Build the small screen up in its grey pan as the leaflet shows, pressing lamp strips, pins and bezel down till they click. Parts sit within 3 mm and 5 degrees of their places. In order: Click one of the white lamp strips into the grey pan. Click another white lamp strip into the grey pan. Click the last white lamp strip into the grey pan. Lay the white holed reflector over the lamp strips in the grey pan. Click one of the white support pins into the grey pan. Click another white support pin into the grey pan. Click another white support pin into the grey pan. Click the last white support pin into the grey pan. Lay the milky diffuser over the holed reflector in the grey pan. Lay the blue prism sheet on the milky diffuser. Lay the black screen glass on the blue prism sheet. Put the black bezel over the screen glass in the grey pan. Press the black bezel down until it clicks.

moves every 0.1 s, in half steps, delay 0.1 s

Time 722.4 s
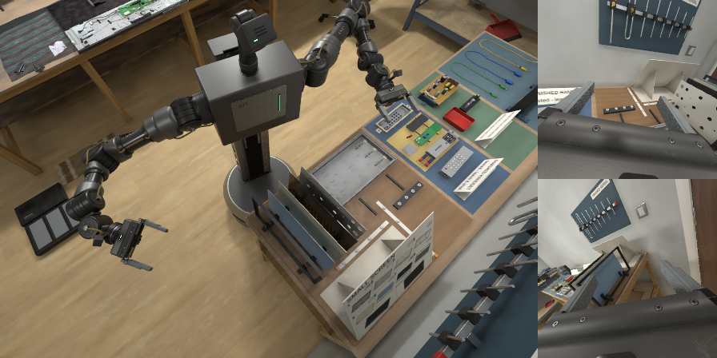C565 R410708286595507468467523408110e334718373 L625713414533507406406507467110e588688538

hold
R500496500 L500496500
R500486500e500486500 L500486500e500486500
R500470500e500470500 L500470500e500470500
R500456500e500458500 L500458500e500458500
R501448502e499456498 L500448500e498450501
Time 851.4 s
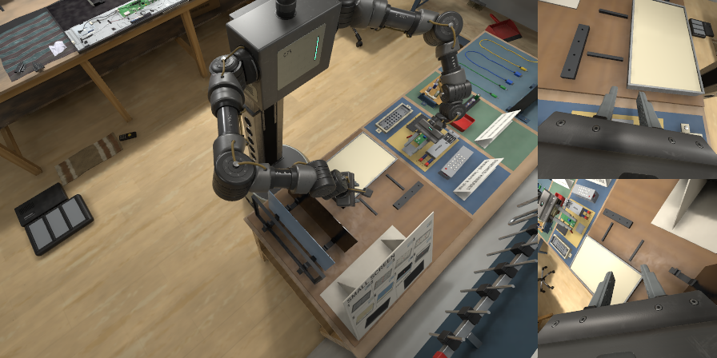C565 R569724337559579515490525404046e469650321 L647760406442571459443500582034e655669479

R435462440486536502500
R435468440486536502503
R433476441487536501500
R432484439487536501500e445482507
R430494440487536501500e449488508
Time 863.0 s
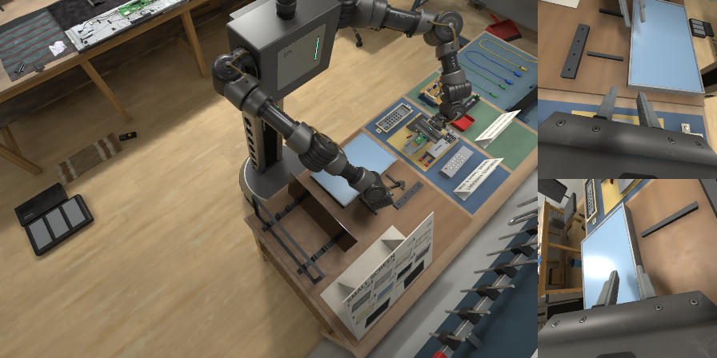C565 R607766375523566571557550435030e534688360 L647760406442571459443500582034e655669480

hold
R502482495
R504466490498502501500
R498446479496510500500
R484438472494518500505
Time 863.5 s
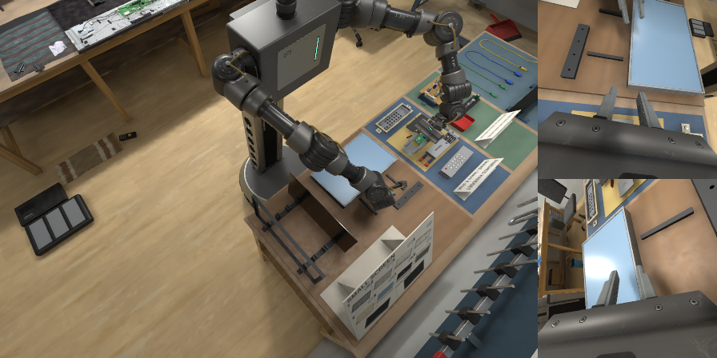C565 R607763374524567571556550434030e534685358 L647760406442571459443500582034e655669480

R469436461491526499500
R459444458489530500508
R454446456487534499500
R455450458487536499504
R453450459487536501500
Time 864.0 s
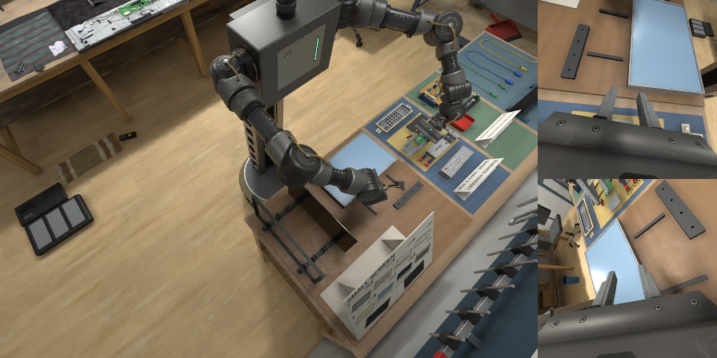C565 R600748364539572557538543418038e513669335 L647760406442571459443500582034e655669480

R453450459487536501503
R455452458487534501500
R452456457487534501500
R451460455487534501500
R451462455487536501504
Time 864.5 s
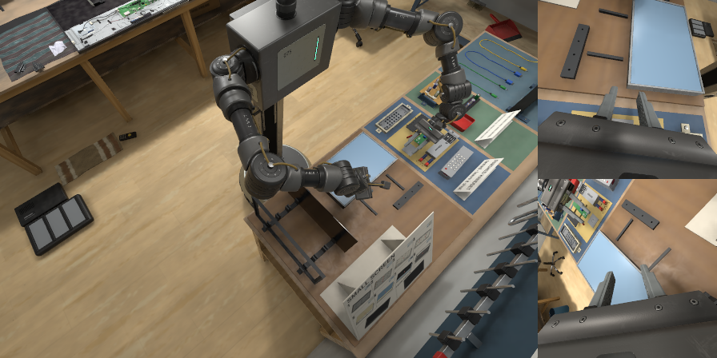C565 R586734352555578530506531405045e487658323 L647760406442570459443500582034e655669480

R451466455487536499500
R451470455485536500500
R450476456486536502500e459468495
R451480455487536501500e464468497
R449484454487536501500
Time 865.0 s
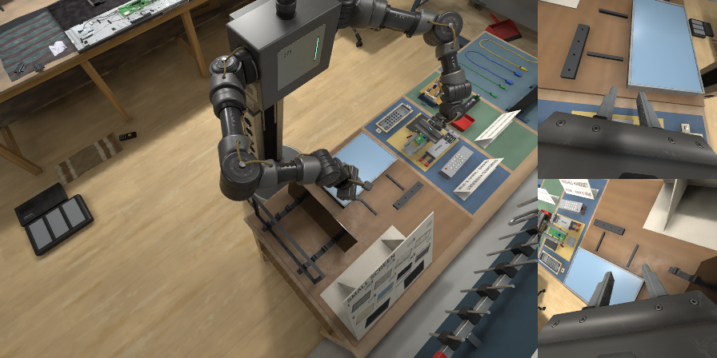C565 R575727341560580503478520405049e476652321 L647760406442571459443500582034e655669480

R449488454487536501500
R449488454486536502500
R447490455486536502500
R448488457486536502500
R448490457487536501500
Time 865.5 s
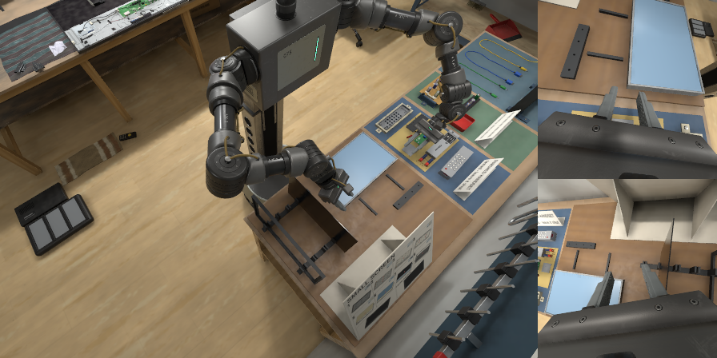C565 R561723329556579474448510415049e469647321 L647760406442571459443500582034e655669480

R450490458487534501500
R451490459487532501500e513474505
R464492469490524502500
R477494481494516500500
R488498492496508502500
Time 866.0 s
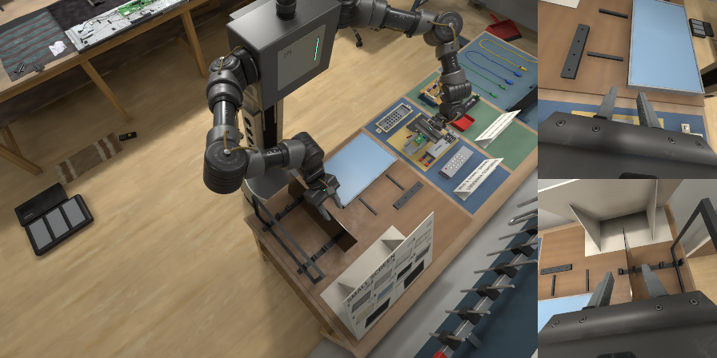C565 R548720319545575452426501433049e470642322 L647760406442571459443500582034e655669480

hold
hold
R500500500500500500500
hold
R498502505500500500496
R495508513503500501500
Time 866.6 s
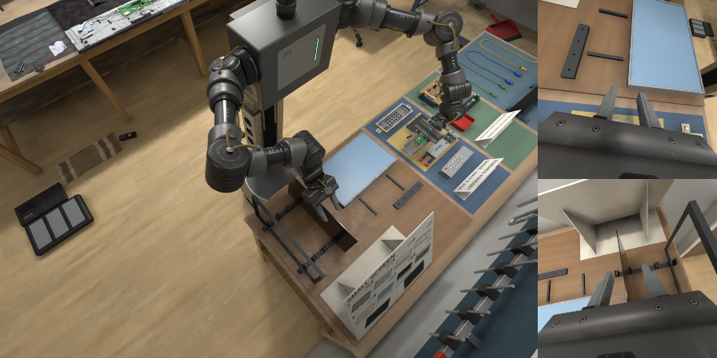C565 R547720318543574449423500436049e471641322 L647760406442571459443500582034e655669480

R490518523503500501494
R485526537503500503494
R484530539503500503494
R486532534503500503494
R486532525501500502494
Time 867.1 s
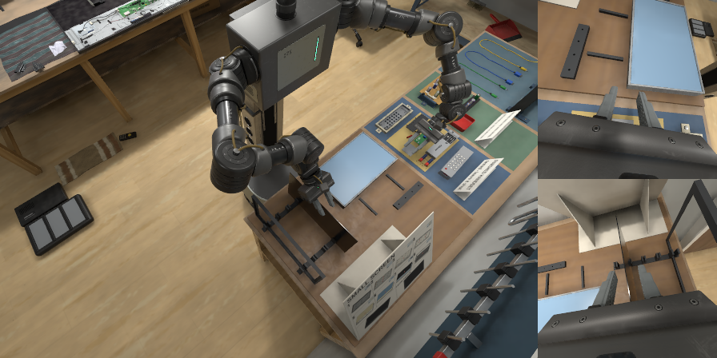C565 R544726325542576451423500436033e476643322 L647760406442571459443500582034e655669480

R489530515500500500494
R492522507500500500494
R497510503
hold
hold
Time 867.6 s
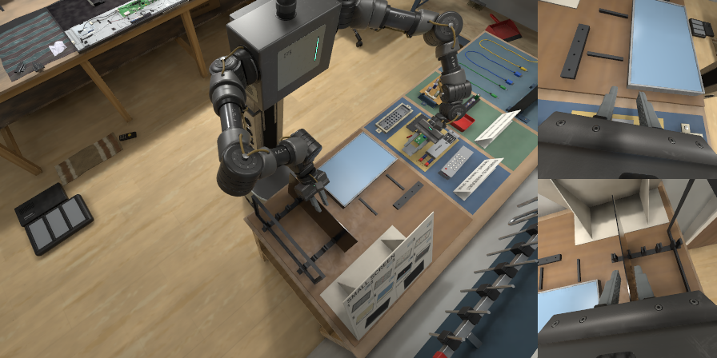C565 R542731328541577451423500436025e478647322 L647760406442571459443500582034e655669480

R500500500500500500494
hold
R500500500500500500494
hold
R500498500500500500495
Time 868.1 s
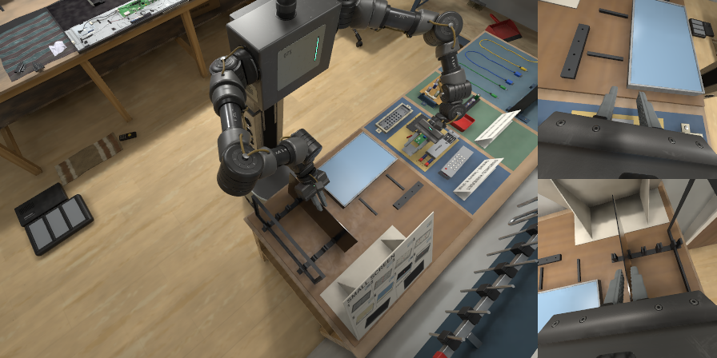C565 R542731328541577451423500436013e478647322 L647760406442571459443500582034e655669480

hold
R500500500500500500497
hold
R500500500500500500497
hold
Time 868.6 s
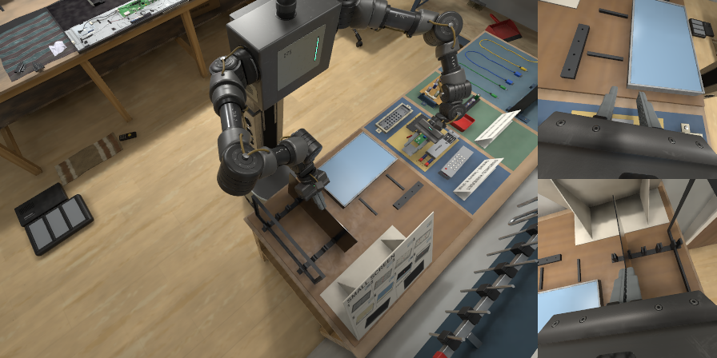C565 R542731328541577451423500436002e478647322 L647760406442571459443500582034e655669480

hold
R500500500500500500504
hold
hold
hold
hold
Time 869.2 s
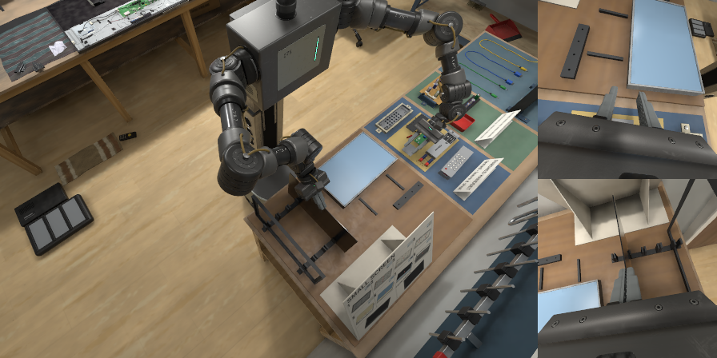C565 R542731328541577451423500436001e478647322 L647760406442571459443500582034e655669480

hold
R500486500
R500468500
R505446507502496499500e492450507
R511434515502492499500
R519438525504484498500
R529452534507476497500
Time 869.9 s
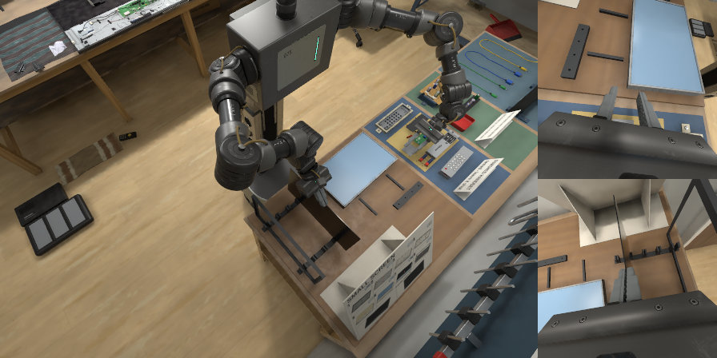C565 R543722329541578452424500435002e478638324 L647760406442571459443500582034e655669480

R534470540512472497500
R537482543512468497500
R541488548512466497500
R543488552514466497500
R542490554514466498500e495510498
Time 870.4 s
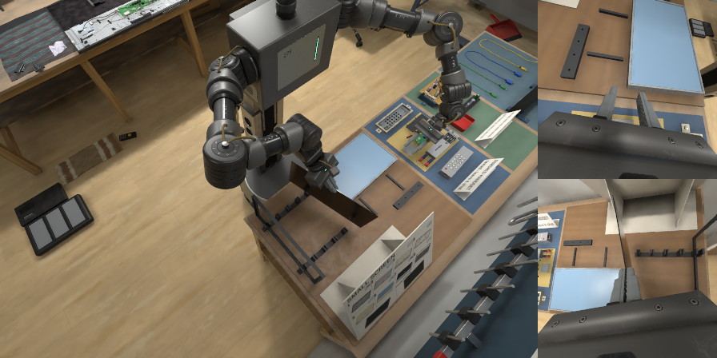C565 R553714341553581475446509416001e470638323 L647760406442571459443500582034e655669480

R541488552513466499500
R540488551512464497500
R540488551514464497500
R538490551514466497500
R536490552513466499500
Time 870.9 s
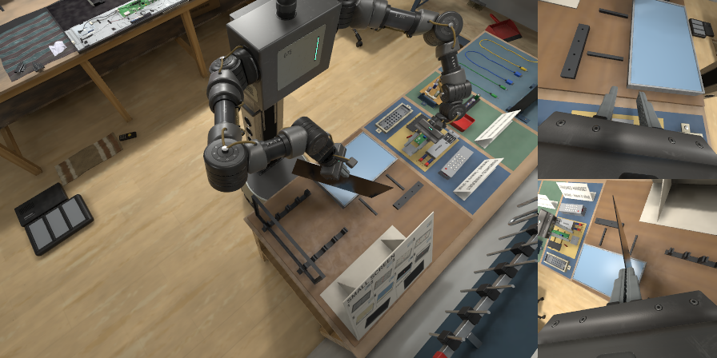C565 R564712354558582503476521405001e472642322 L647760406442571459443500582034e655669480

R536494552513466499500
R538496551514466498500
R536504552514466498500e536516503
R536508550512466497500e541516505
R536516550512466497500e549524508
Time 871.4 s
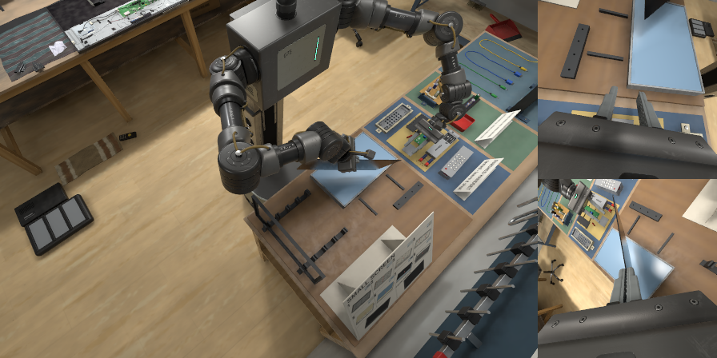C565 R573711367554579528504531405001e479645323 L647760406442571459443500582034e655669480

R536522550514466498500e551530509
R534526551514466498500
R534530551513466499500
R534536551513466499500
R533540549513466499500
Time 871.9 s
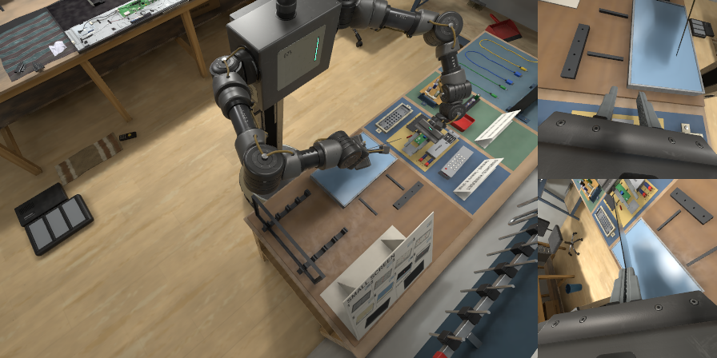C565 R583719381540573555536543417001e498654327 L647760406442571459443500582034e655669480

R532540545513468499500
R528538543513472499500
R522528532508478499500
R513516521504486500500
R504506509503494501500
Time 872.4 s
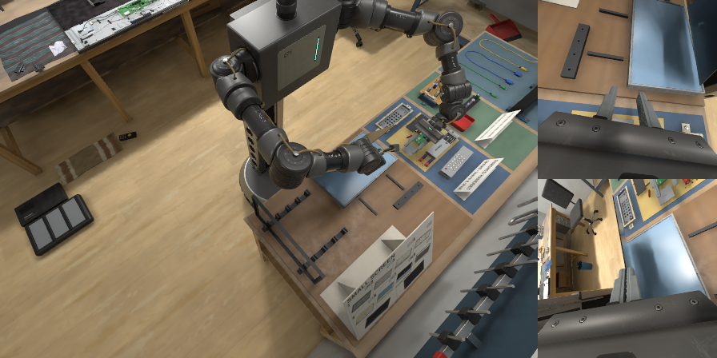C565 R590728391525567570555549432001e511661333 L648760406442571459443500582034e655669480

hold
hold
hold
hold
R499500503
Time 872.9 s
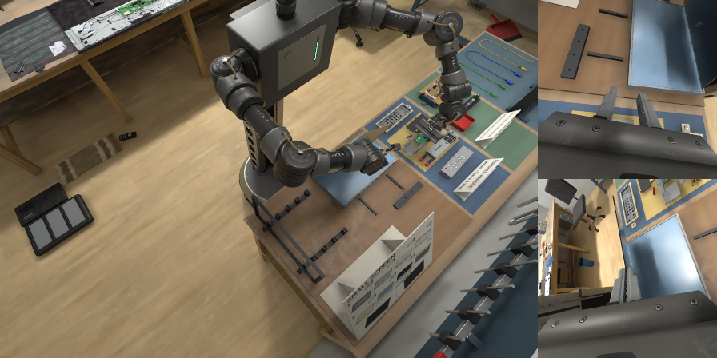C565 R591729392523567571556550434001e513661334 L647760406442571459443500582034e655669480

R498502505
R497506508
R495508509
R495508509
R496508506
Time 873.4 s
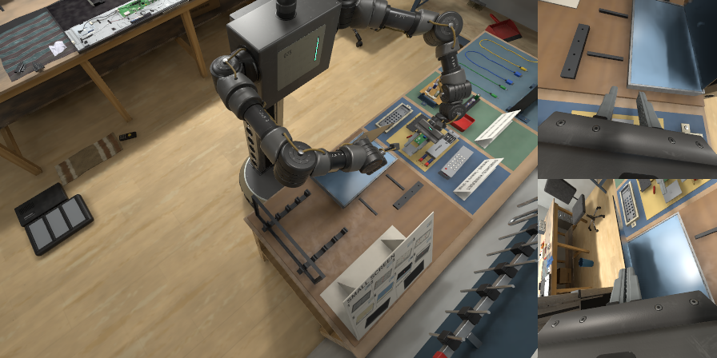C565 R591730394523567571556550434001e513662334 L647760406442571459443500582034e655669480

R497506503
R496506502502500499529
hold
R499502503
hold
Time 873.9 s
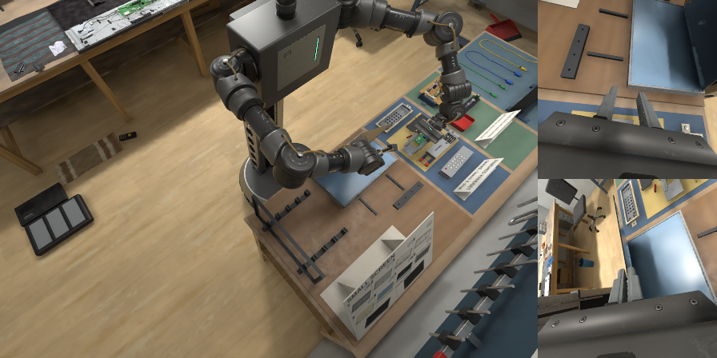C565 R590732394524566571557550435019e512664334 L647760406442571459443500582034e655669480

hold
hold
R500500500
R504504494
R512512487
R522524474
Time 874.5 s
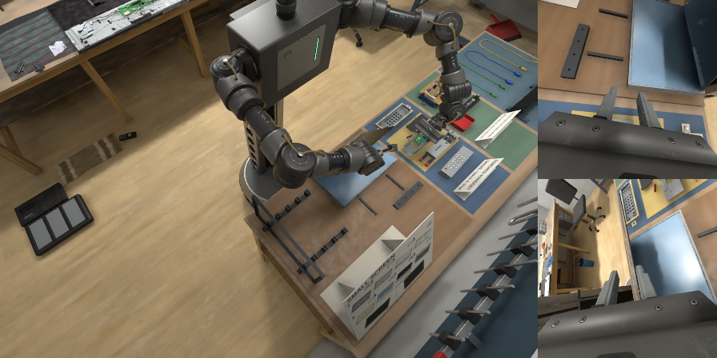C565 R591733394524566571557550435030e513665335 L647760406442571459443500582034e655669480

R531538464
R535552460
R535562460
R532568463
R528572467
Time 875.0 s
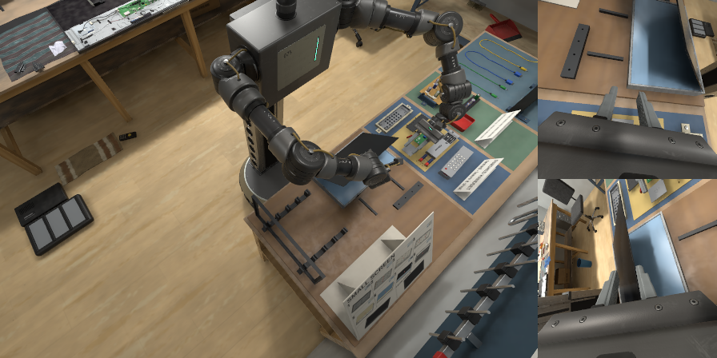C565 R599745384523566572557551435031e522672342 L647760406442571459443500582034e655669480

R522570476
R517564482
R510554487
R507546491
R506534493
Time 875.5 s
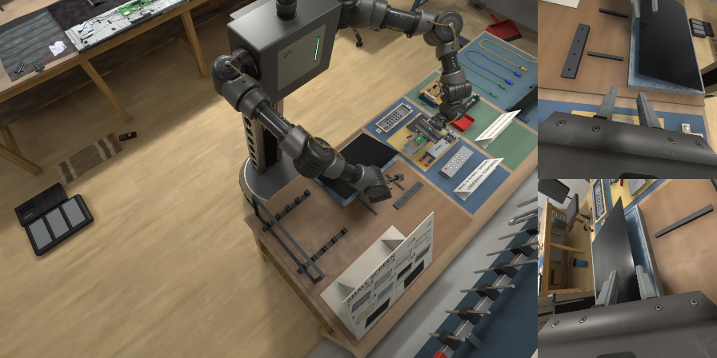C565 R604762379523566571557551435031e530683353 L648760406442571459443500582034e655669480

R508524493
R509512490
R510504487
R510500487
R509500490
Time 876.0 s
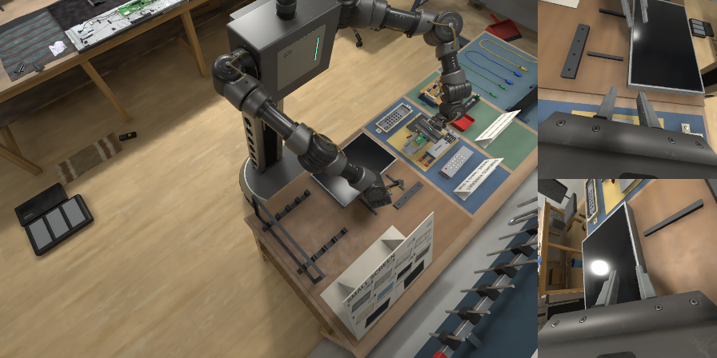C565 R606766376524566571557550435030e534687359 L647760406442571459443500582034e655669480

hold
hold
hold
R500484496 L490494496502496504500
R502466488498502501500 L478488489504492509500
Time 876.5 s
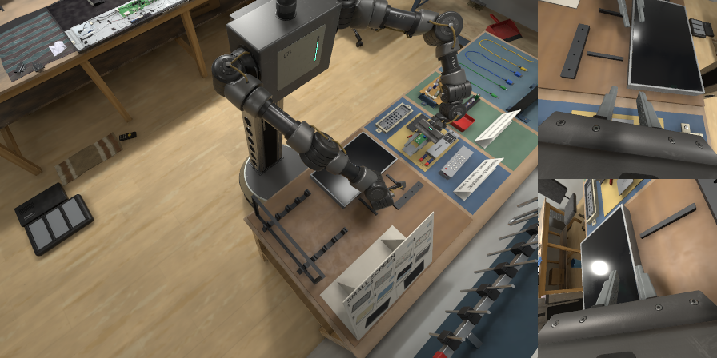C565 R607766375523566571557550435030e535688361 L647760406442570459442500582034e655669480

R494442479496508500500 L461480484505484517500
R480426472493514499500 L448474478507478523500
R462416464488522498500 L440468475508476525500
R447416459487528499500 L439466471508474525503
R441416455486530497500 L439466471509474527500
